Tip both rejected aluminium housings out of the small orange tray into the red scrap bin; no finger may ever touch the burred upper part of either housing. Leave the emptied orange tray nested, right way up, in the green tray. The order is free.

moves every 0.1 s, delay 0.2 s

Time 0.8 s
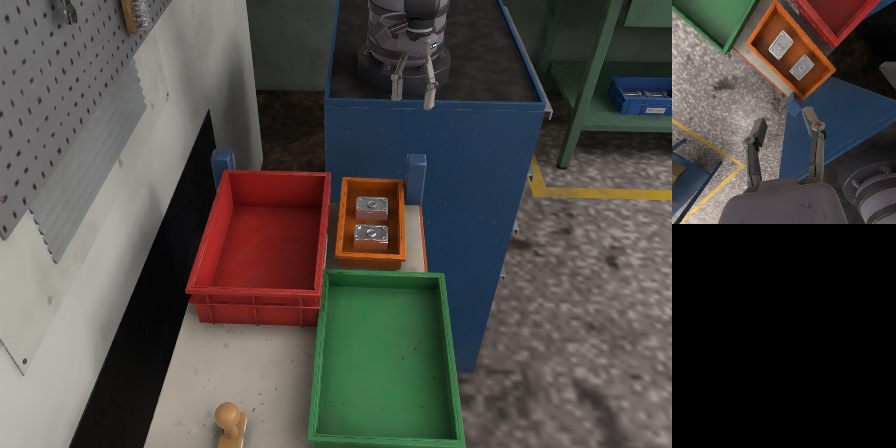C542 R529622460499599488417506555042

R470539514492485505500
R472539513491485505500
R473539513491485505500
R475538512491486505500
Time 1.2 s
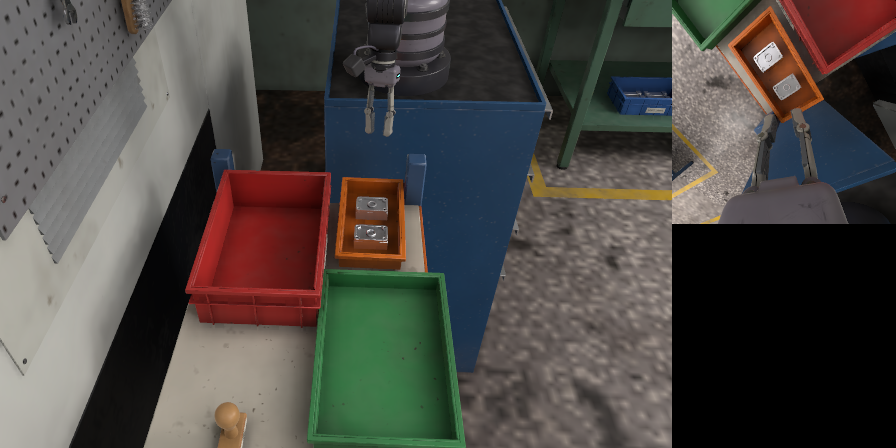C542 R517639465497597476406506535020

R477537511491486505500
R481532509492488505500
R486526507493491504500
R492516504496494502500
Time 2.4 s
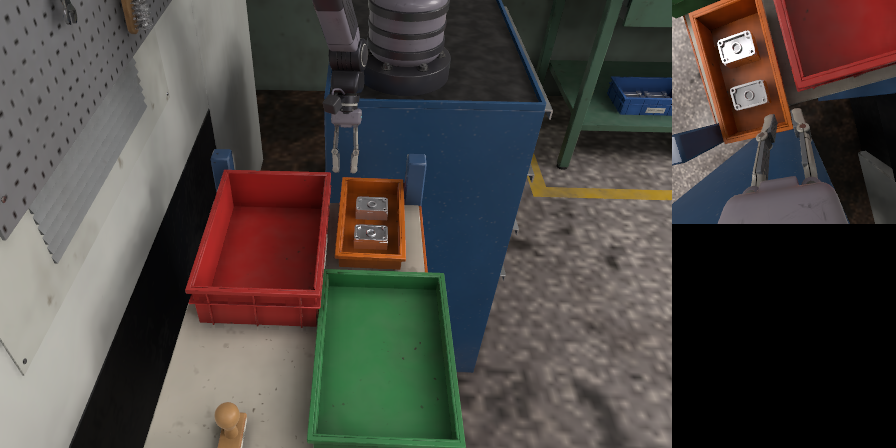C542 R504664470498591458400500506020

R500520500
R500517501
R500514502
R500512502
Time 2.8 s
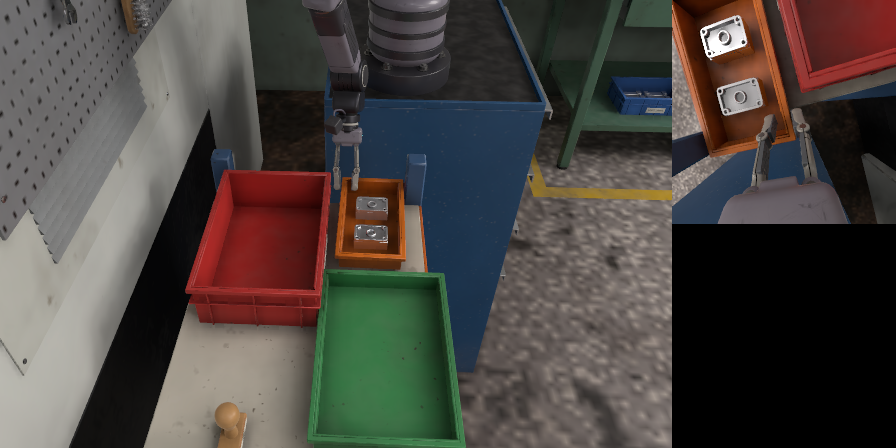C542 R504672469498591458400500506020

R500507501
hold
hold
R501502501500500500480
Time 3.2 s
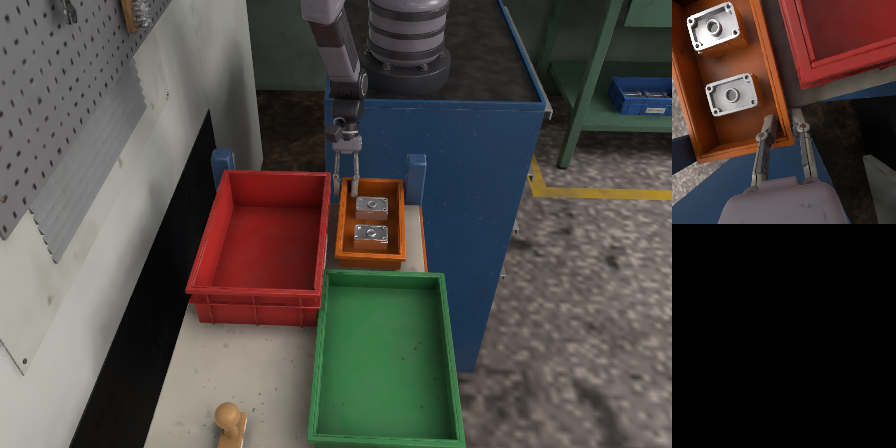C542 R504677469498591458400500506020

hold
hold
hold
hold
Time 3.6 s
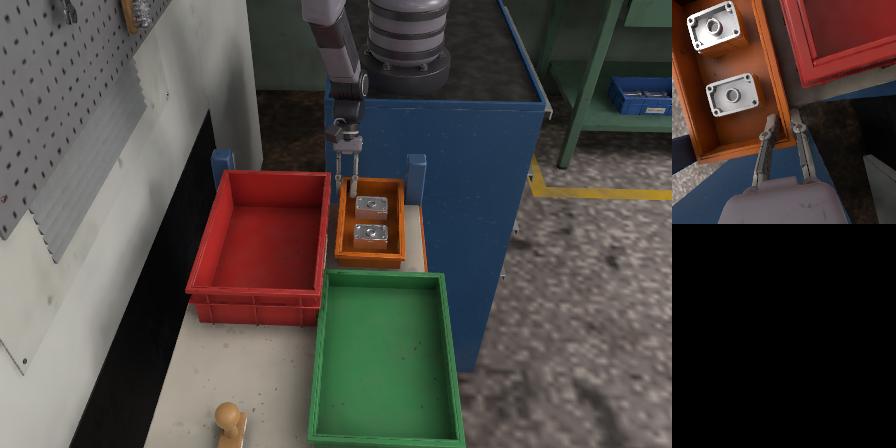C542 R504677469498591458400501506010

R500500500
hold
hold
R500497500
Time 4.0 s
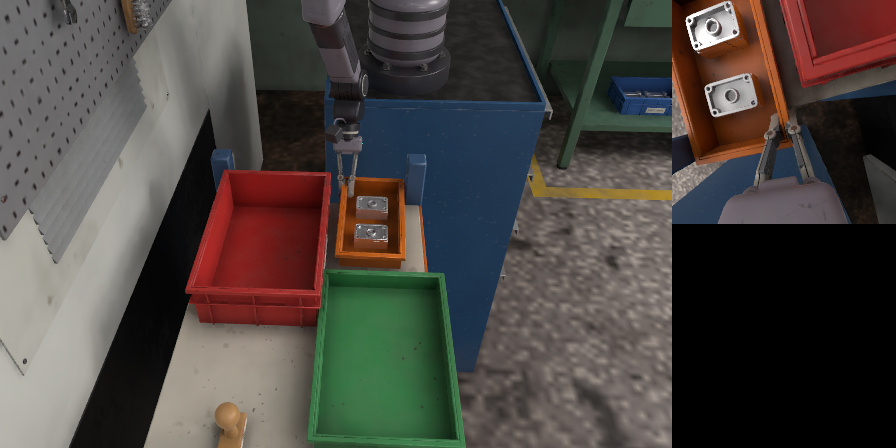C542 R504677469498591458400500506003

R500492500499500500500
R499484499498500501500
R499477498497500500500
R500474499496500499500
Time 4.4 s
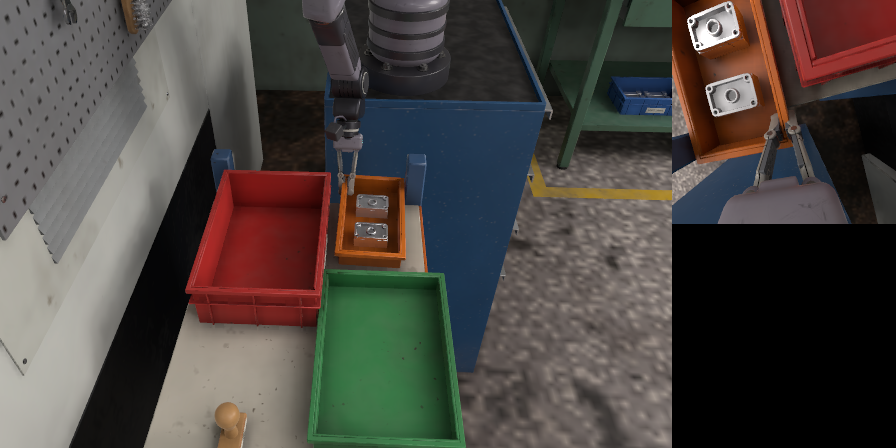C542 R504676470497591458400500506003

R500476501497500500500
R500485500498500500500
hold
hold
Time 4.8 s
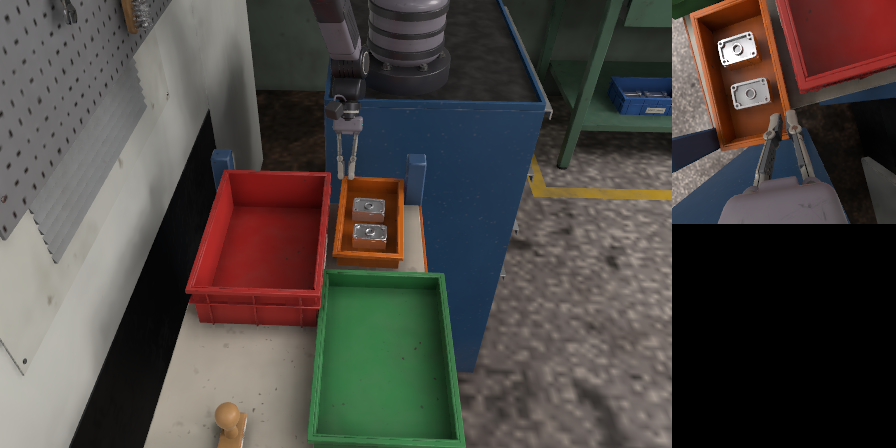C542 R504666469497589455400500506005

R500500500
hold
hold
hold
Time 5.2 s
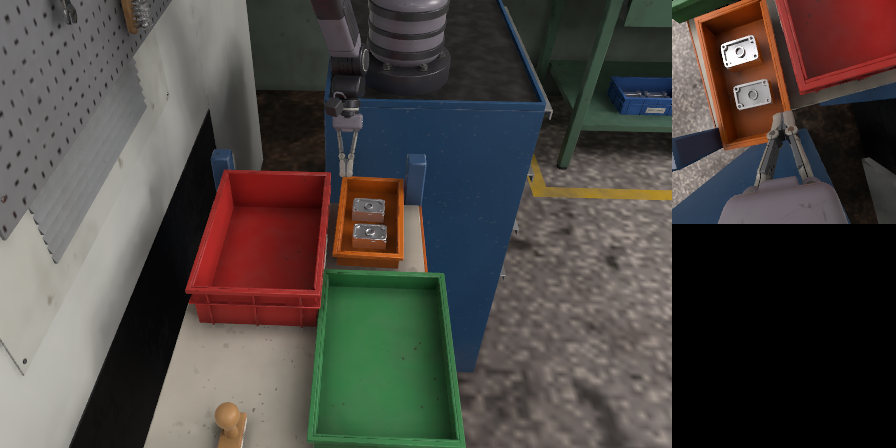C542 R504665469497589454400500506000

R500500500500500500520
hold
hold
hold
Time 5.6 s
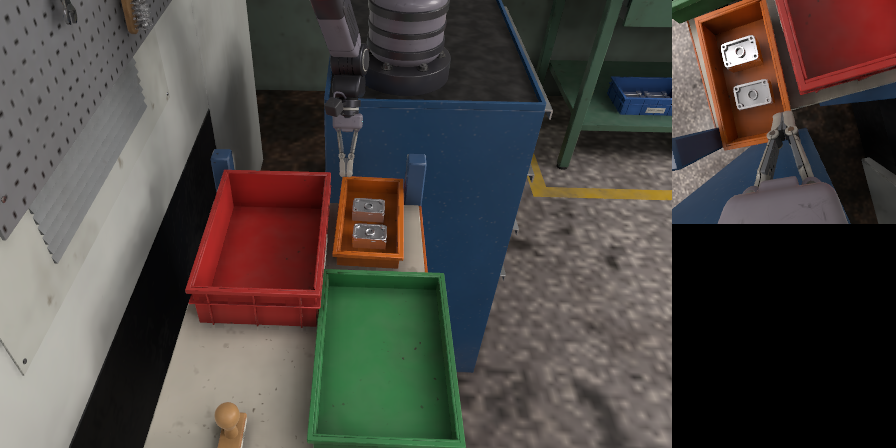C542 R504665469497589454400500506000

hold
hold
hold
hold
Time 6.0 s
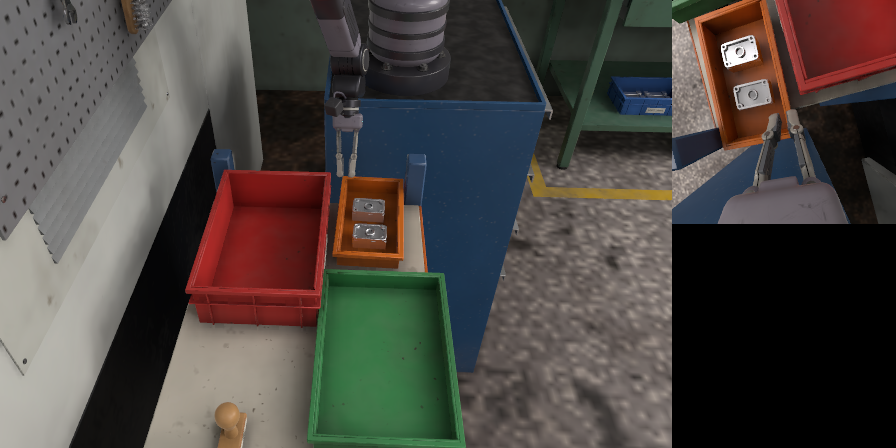C542 R504665469497589454400500506013

R500502500501500500500
R500509501503501500500
R500515501504502500500
R500517501
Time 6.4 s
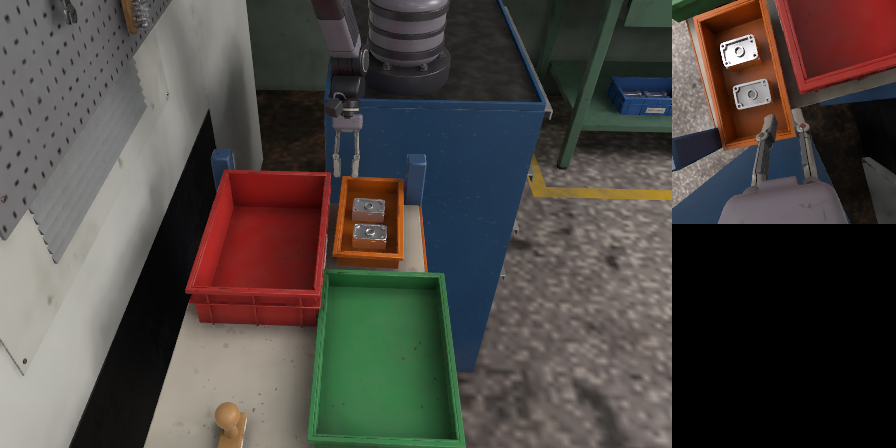C542 R504665469497589455400500507020

R500516501501501500500
R500515501
R500514501
R500512501
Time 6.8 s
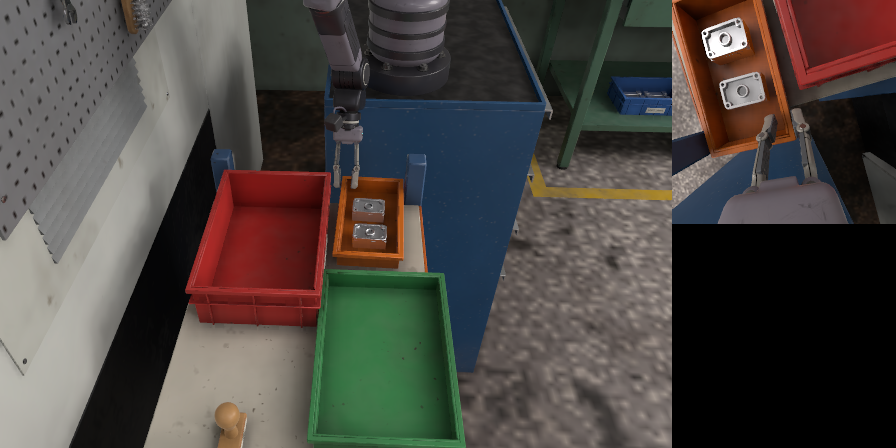C542 R504672470496591458400500509020

R500509501
R500505501
hold
hold
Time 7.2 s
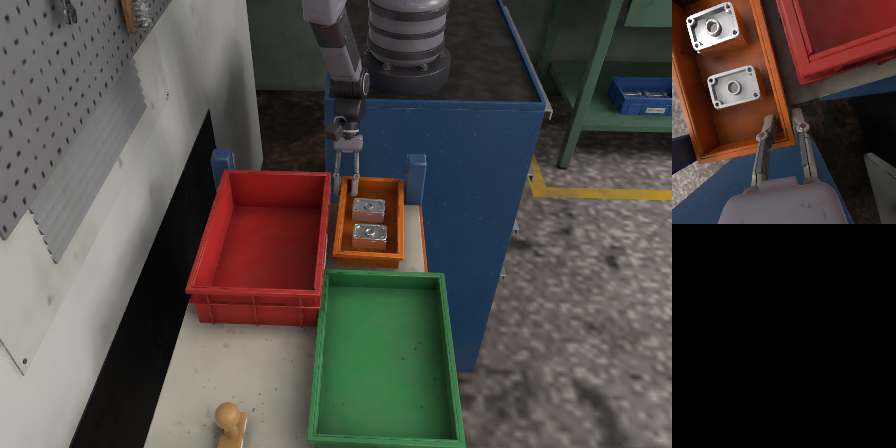C542 R504677470496591458400500509020

R500500501500500500480
hold
hold
hold
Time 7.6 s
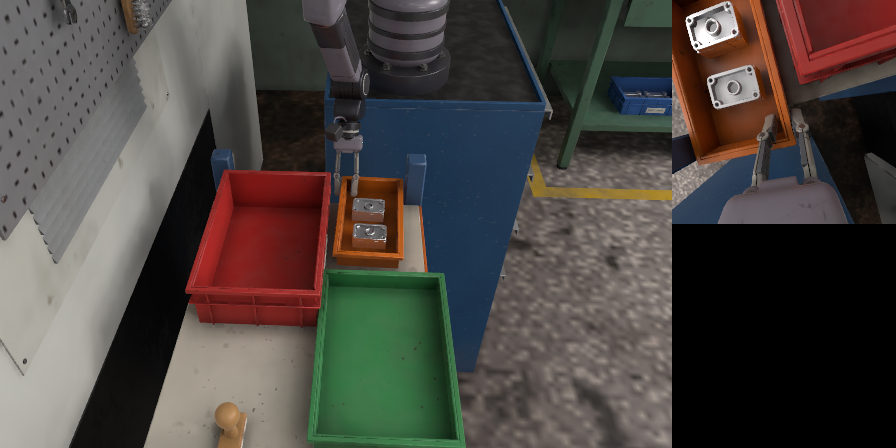C542 R504677470496591458400500509016

hold
hold
R500499499
R500494499
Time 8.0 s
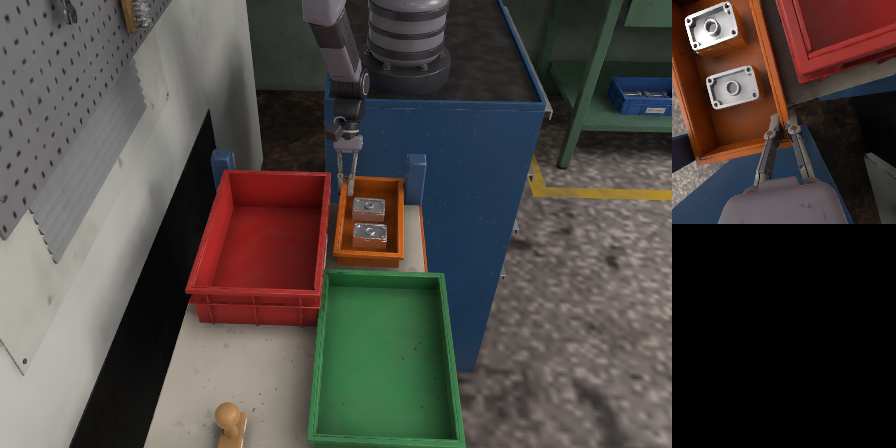C542 R504677470496591458400500509004

R500487499499500500500
R500479499497500500500
R500475499496500500500
R499475500496500500500
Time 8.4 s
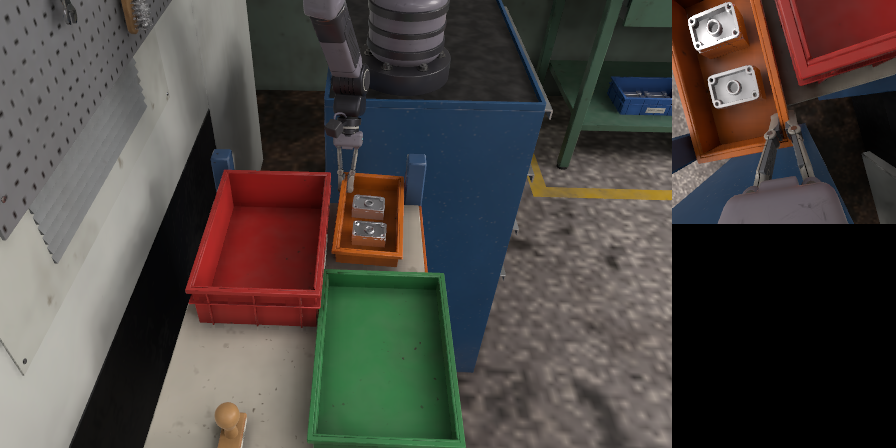C542 R504674470496591458400499509003

R499480500
R500488500497500499500
hold
hold
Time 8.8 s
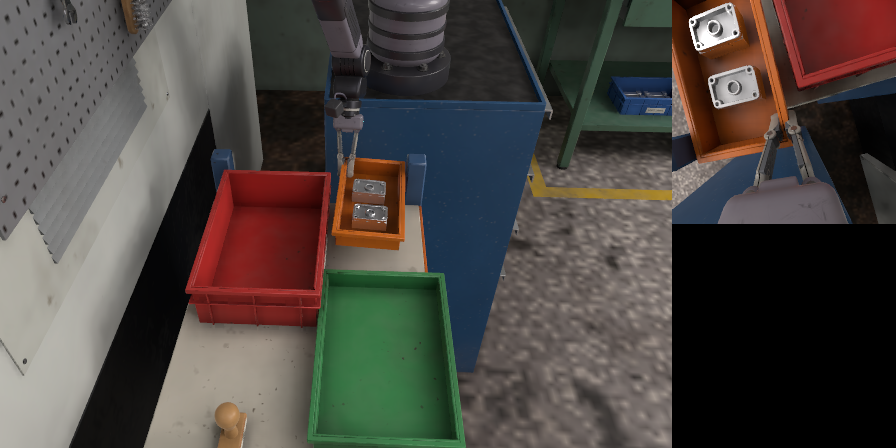C542 R504665470496590456400499508003

R500488497499498503500
R500476493500496507500
R498465491501495511500
R496459490501495514500
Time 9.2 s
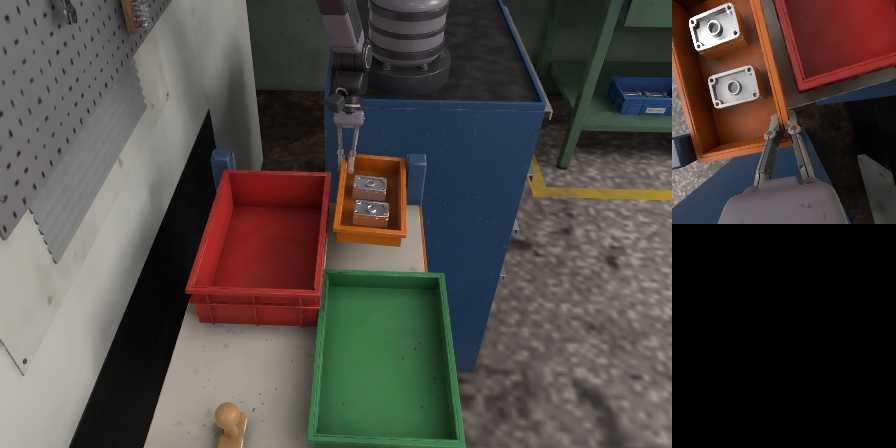C542 R504661469493589455400496507003

R491457490501495517500
R487461491502496518500
R482466492502497519500
R479470493501498519500
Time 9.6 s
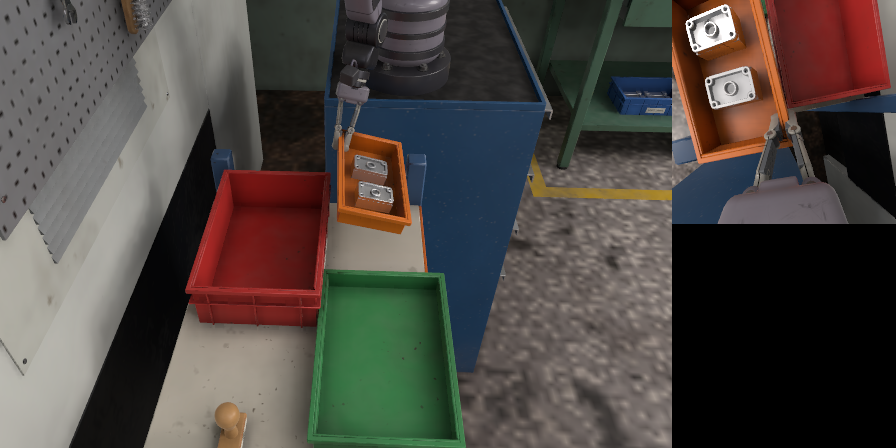C542 R501645466476588458404473499003

R476475493500499519500
R474479493500500519500
R473483492500501519500
R473485492500501519500
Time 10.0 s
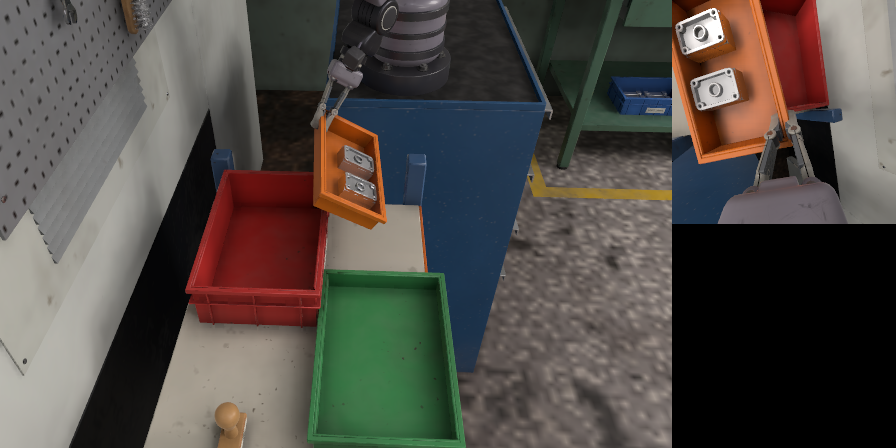C542 R492634463453579461415447495003

R473489492500500519500
R474492492501501519500
R476494492501501519500
R478495491500501519500
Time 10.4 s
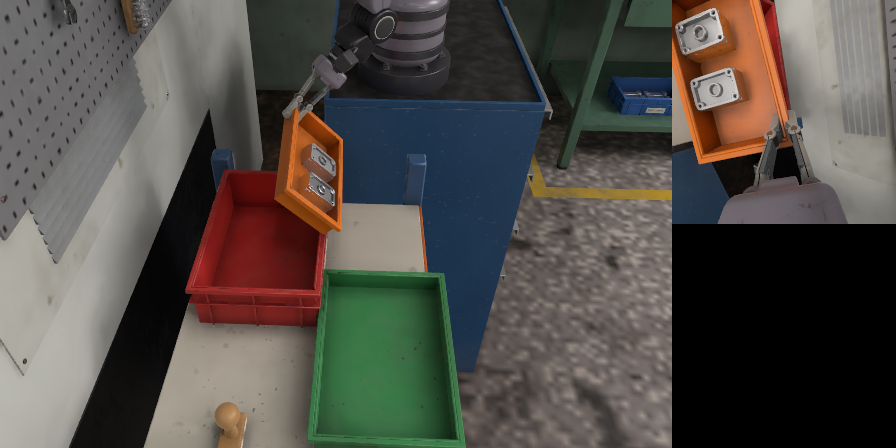C542 R480628460432563464434425494003

R481497491500501519500
R484499490501501519500
R488501489501500519500
R491501489501500519500
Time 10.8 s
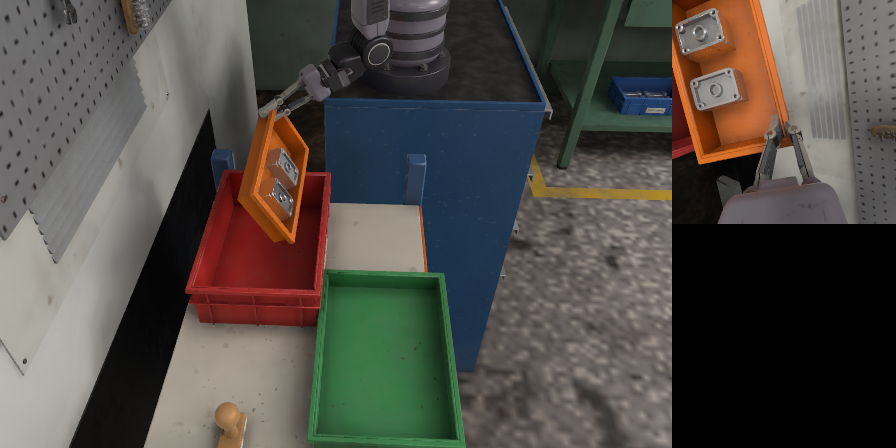C542 R472627456417545467454411493003

R496502489501500519500
R501503489502501520500
R505504488502500520500
R508504488502500519500
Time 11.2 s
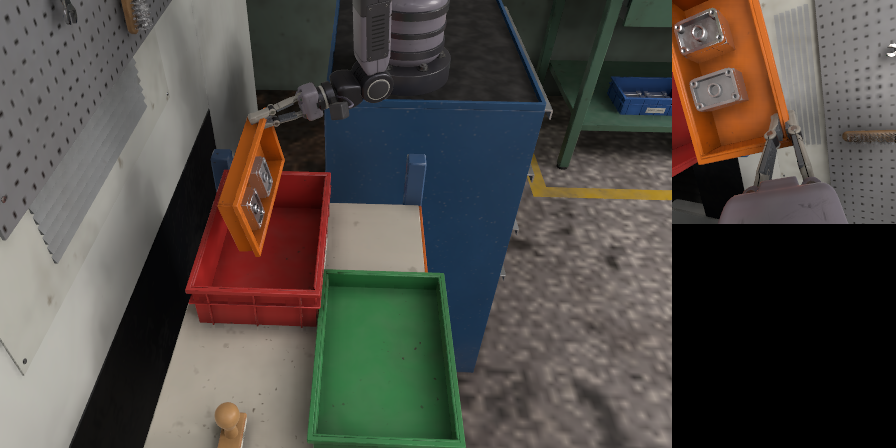C542 R468628451407518469484402489003

R510504488501500518500
R511503488501500518500
R511502489501501516500
R511502491502501514500
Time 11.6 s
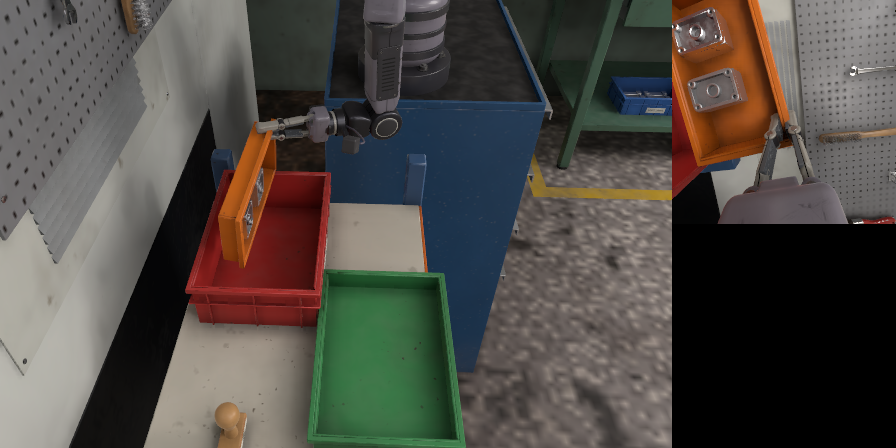C542 R471630446405493470512402485003

R509501492501501513500
R508501492501501512500
R507501493501501511500
R505501494501501509500
